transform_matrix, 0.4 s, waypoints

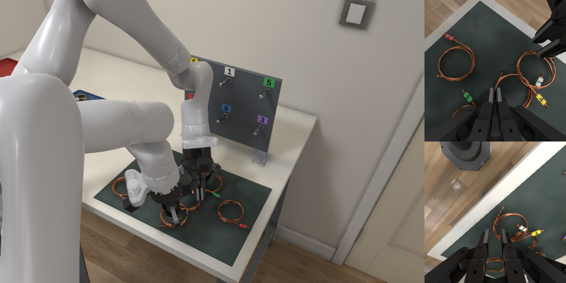R 389 168 51, 18 4 -98, 14 99 6, 18. L 487 232 28, -12 -42 -90, -97 26 1, 3. Camera 205 -308 687, 39 68 -62, 88 -47 5
right matrix: -0.973 0.142 0.184 0.389 0.151 0.988 0.036 0.168 -0.176 0.063 -0.982 0.051; gripper: 0.018
left matrix: -0.232 -0.965 -0.122 0.487 -0.869 0.261 -0.421 0.232 0.438 0.008 -0.899 0.028; gripper: 0.003

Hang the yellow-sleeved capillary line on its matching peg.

right matrix: -0.793 0.593 0.139 0.376 0.599 0.800 0.005 0.175 -0.108 0.087 -0.990 0.050
left matrix: -0.231 -0.965 -0.122 0.487 -0.869 0.261 -0.421 0.233 0.438 0.008 -0.899 0.028; gripper: 0.000
